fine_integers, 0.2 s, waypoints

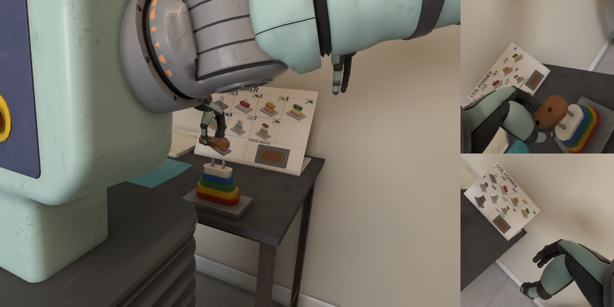R 450 -299 331, 0 0 -100, 100 0 0, 40, tips 12 13 104, 18 65 105, 3 66 106. L 423 -16 179, 0 0 -100, -98 20 0, 35, tips 13 -15 105, 18 -62 106, 3 -63 106. Base. Camera -226 -372 407, 85 40 -34, 44 -90 3
45045,-29916,33114,-22206,-22202,-30,3982,1240,1303,10415,1787,6524,10516,313,6568,10580,42312,-1640,17939,-19820,24329,44,3495,1278,-1471,10452,1821,-6203,10555,306,-6251,10560,0,0,0

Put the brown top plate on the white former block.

45061,-29877,33128,-22202,-22206,-31,3990,1251,1235,10420,1781,6502,10513,317,6573,10576,42006,-2795,15892,-21846,22593,-70,2022,1367,-3147,10148,1778,-5128,10350,321,-5583,10408,-1,-3,-2
